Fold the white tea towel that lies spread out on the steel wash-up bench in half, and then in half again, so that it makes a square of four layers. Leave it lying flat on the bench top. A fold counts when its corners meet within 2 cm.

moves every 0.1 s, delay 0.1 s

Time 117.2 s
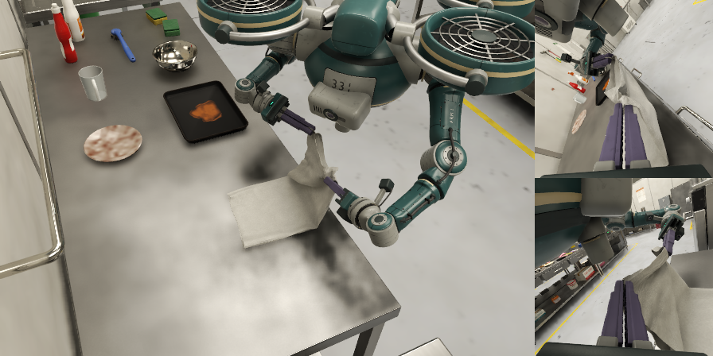C545 R535703499580514441442543431002e519685579 L542711460463527589573568509002e602679444

hold
R499502499501501499500 L499502499501499498500
R496508497504504497500 L495504497503495495500
R491515495508507494500 L490507495505490491500
R485522491513511490500 L485510492508485487500
R478524488516513488500 L480511489511483485500
R472524485519516486500 L477510487512482484500
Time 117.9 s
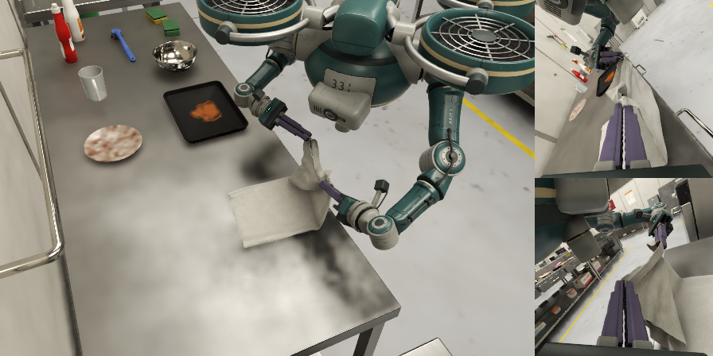C545 R530710497574513434440558445002e519687578 L537714457454526585579555527002e601681445

R468522484520518485500 L475509487512481485500
R467522484520519484500 L475510487511480485500
R465522484520520485500 L474512487511479486500
R463523484519521485500 L472514487510478487500
R463524485518522486500e500506494 L472516487509478488500
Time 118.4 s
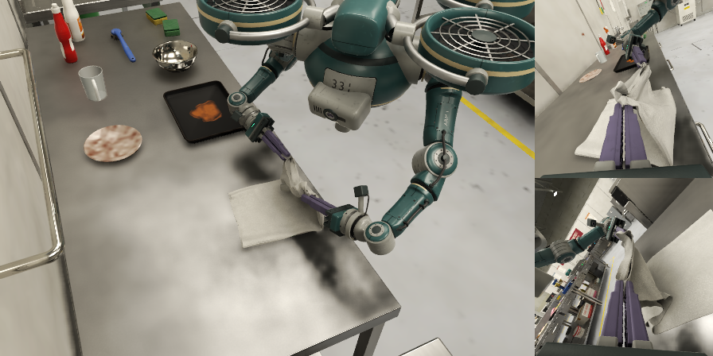C545 R513722489554521419450586488002e516690575 L524720451433525570574525562002e599684447

R464524485517522487500e501506494 L473518488508478489500
R463523485517523487500 L472521488507477489500e505507504
R461523486516524487500 L472524488505477489500
R462520486514523488500e476495504 L473524489503478489500
R467516488510518491500e456484510 L476521491501482491500
